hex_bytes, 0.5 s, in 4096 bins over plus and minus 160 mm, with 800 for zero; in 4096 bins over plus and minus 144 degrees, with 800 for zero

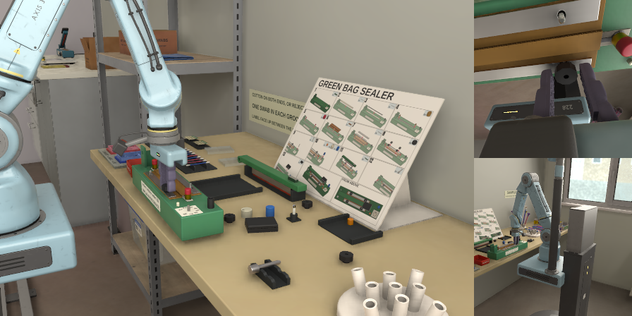R -156 337 977, 0 100 0, 51 0 -86, 29. Base. Camera 417, 0 28 96, 100 0 0

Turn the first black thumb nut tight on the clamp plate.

75C8628008037FF48B985800800800
